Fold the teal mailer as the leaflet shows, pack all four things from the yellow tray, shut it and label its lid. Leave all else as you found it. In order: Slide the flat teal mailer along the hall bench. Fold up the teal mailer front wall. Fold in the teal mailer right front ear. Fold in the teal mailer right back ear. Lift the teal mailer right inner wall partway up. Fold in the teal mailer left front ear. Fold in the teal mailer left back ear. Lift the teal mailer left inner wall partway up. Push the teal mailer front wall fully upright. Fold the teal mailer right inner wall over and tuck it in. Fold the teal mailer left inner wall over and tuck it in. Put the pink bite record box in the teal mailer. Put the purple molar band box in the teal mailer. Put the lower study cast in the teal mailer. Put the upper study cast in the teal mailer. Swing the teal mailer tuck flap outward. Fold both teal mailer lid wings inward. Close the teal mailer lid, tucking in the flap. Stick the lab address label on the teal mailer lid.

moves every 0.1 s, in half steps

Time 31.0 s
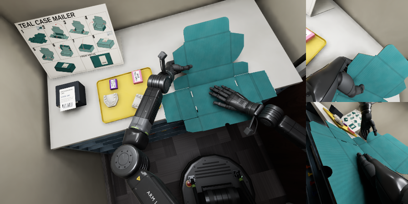C570 R566722320477595522429468563030t555604574i527643596m504654600r482645598l461620589e655684244 L520684358587537533550446432044t515482624i521424625m504423625r488423621l473421609e468642250

Ri500497504r500499500l499503496 L514468459520518529500
Ri500496505m501491509r500499499l499504495 L513474457522520529500i500503500
Ri500497504r501498500l499504494 L511476457522520527500
Ri500496505r501500499 L511480457520522527500
Rm502491510r500502497l500499500 L509482457520522527500
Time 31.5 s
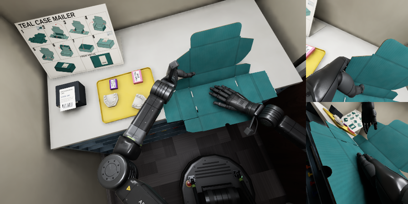C570 R566722320476595521429468563030t555604574i527644596m504654600r482645595l461622587e655684244 L522678347581552527547472416043t515482624i521425626m504423625r488423621l473421609e460638243

Rr500499502 L509486455520522525500
Ri500496505m502490511r500500502 L509488451520522525500i500501499e474482470
Rr500500502l499503496 L511492445520522525500
Rm502490511r500501499l499503495 L512496439518522525500
Rm502489511r500499501l499504495 L515504425518522525500
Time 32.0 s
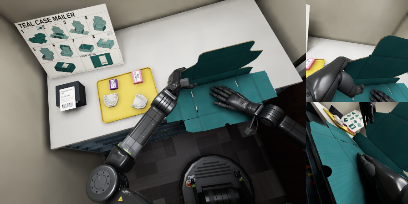C570 R567722320476595521429468563030t555604574i527644596m504655600r482646596l461621588e655684244 L524677335573565523533496406044t515482624i521425625m504423625r488422621l473421609e454635235

Rl499503496 L517512415516522525500i499501500
Ri500496504r500499502l500499500 L519520411512520525500m500501501
Rm502489512l500499500 L521530413509518523500i500499501r500502500
Ri500496504l500499500 L521544417505514520500m500502500
Rm502488512l499503496 L510540439501508518500r500503500
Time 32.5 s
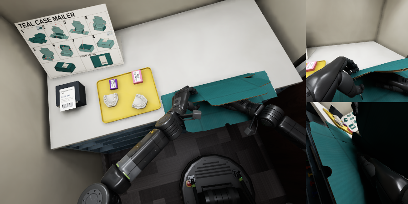C570 R566722320476595522429468563030t555604574i527643597m504654601r482645597l461620589e655684244 L527683313561577520516512402044t515482624i521424626m504423626r487422622l473421609e449637222

Rr500499501l499504495 L482500493495500518500
R506518494l499504494 L454464535493496522500r500503500
Rm502489511r500499501l500503496 L444462535496504526500
Rl500499500 L449482513500516528500t500501500i500499500m500499500r500501500
L460494500504528526500r500499500e490458499
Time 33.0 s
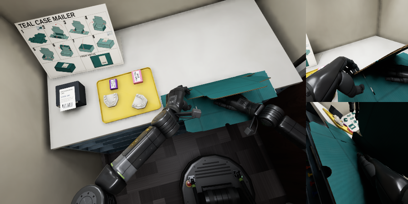C570 R566722320476595522429468563030t555604574i527643597m504654601r482645597l461621588e655684244 L518681314546588515509513401044t515482624i521424626m504423625r488424622l473421609e448630223

Rm502488511l499502497 L468496500505532522500m500499500r500498500
L474496502507534520500
Ri500497504l499504495 L478498501509534517500t500501500r500498500l500499500
Rm502488512 L480498501511536515500r500499500
Rr500499502l500502497 L482498503509538515500i500500499r500499500
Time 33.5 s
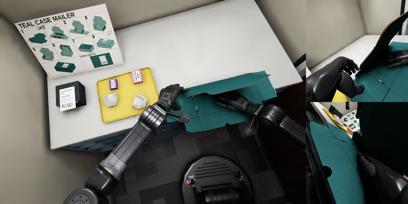C570 R566722320476595522429468563030t555604574i527644597m504654601r482645597l460621587e655684244 L510681314534593510478518404046t515483624i521422626m504423625r487422622l472420609e446623223

Ri500498503l500499500 L482498503509538515500
Ri500496504r500499501 L484498505509538513500t500501500i500499500m500499500r500499500l500499500
Rr500498501l500502497 L486498505509536513500
Ri500495505r501494505l499504495 L488498505509538513500m500499500
Ri500497503m502488512r500499500 L488498505509538513500
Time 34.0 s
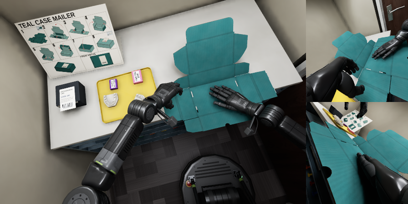C570 R566722320476595522429468563029t555604574i527643598m504653602r482644599l461620589e655684244 L506680315526596508450521416048t515484624i521422625m504422625r487421622l472419609e447623224

Ri500498502r500500499 L488498507509538513500t500501500i500499500m500499500r500499500
Rr500500498l500502497 L489498509509536513500
Rr500500498l500499500 L491498509509538513500l500499500
Rr500500498 L490496507509538513500
R506514494i500499502r500500497l500502497 L496498508507534514500t500503500i500497500m500497500r500497500l500497500
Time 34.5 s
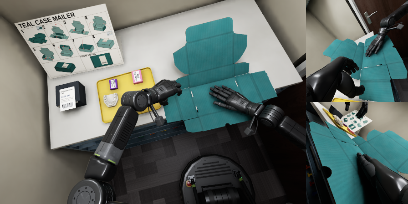C570 R566722320476595522429468563029t555604574i527643598m504653602r482644599l461619590e655684244 L502680317517598508421519442049t515485624i521421625m504421625r487420622l472418610e449626229

R502496498m502488511r500501496 L514510507503522512500
R502478492i500498502r500501496l499504495 L534520506497514512500t500504500i500497500m500497500r500497500l500497500e516498535
R510464467496500498500i500499500m502489510r500501499l499503496 L542526505493508514500t500504500i500497500m500497500r500497500l500497500
R524462436500502502500i500502497r500501501 L544524505493508514500i500497500m500497500r500497500l500497500
R531470414502500504500i500502497m500501500 L544524503493506514500t500504500i500496500m500496500r500496500l501499500
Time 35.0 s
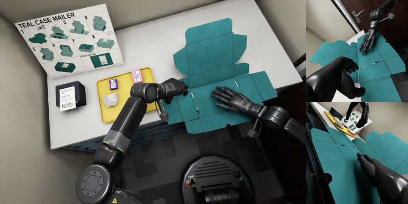C570 R568716314477595520429469564023t555604574i527642598m506642612r482646596l460621588e658684240 L508685319507600504412508453059t515490624i521416625m504416625r487416622l472413609e453626237

R528478402504500504500m499508493r500499502 L544522501493506514500l500498500
R526488400m498509491 L542522503493506512500t500505500i500496500m500495500r500495500l501498500
R522494408502500502500m499507492 L536520506495508510500i500497500l500497499
R515498447 L522512503m500498500r500498500l500497499
hold
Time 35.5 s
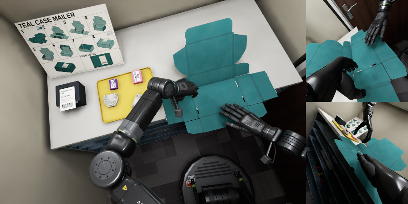C570 R574713292475594523430466563029t555604574i527643597m505652602r482645597l460621588e667685222 L517691319498600499409497458070t515495624i521411625m504411625r487410622l473411609e459627246

L500500500500500502500
hold
hold
hold
R500498498e489508489
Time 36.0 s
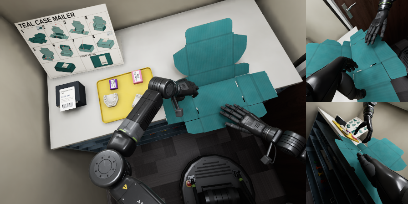C570 R574713293475594523430466563029t555604574i527643597m505653602r482645597l460621588e667685222 L517691319497600499409496458070t515496624i521411625m504411625r487410622l472408608e459627246

Re472516470
Re457522455
Re449520449
Re449518453
hold
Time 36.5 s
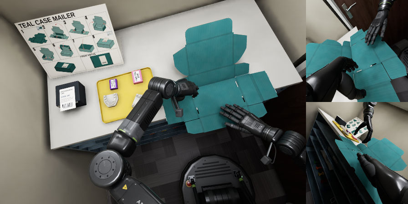C570 R574713292475594523430466563029t555604574i527643597m505653602r482645597l460621588e657690213 L516691319497600499409497458070t515496624i521411625m504411625r487410622l472408608e459627246

hold
hold
R500506464502500502500l500499501 L543502507496500506500e520492527
R495514424504500504500l500502497 L579508515495502510500e543490555
R498526402 L603514518495504514500
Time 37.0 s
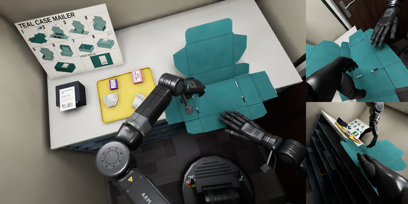C570 R573715283474593524430464562029t555604574i527643597m505653602r482645597l461620589e656690204 L526692321492600496409491459070t515496624i521411625m504411625r487410622l472408608e463626251

R506532407502500504500 L595522516495504514500
R511546415 L581536513495504512500
R514552429 L559550510496502508500
R509538455 L532556504
R505516482 L510548501500500502500
